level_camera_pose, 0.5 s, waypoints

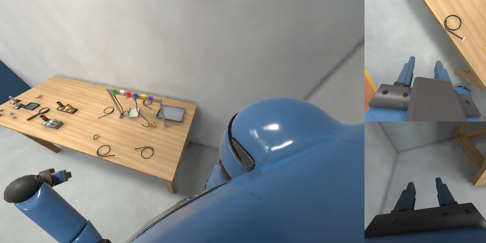R 336 685 471, 19 88 43, -94 4 35, 47. L -567 605 162, -39 85 36, 85 18 50, 47. Base. Head -38 50. Camera 880, 0 77 64, 100 0 0
R584671368519588543406504535047 L358651291461585536585518550047 B500500500 E500500

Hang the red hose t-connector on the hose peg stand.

B491377658
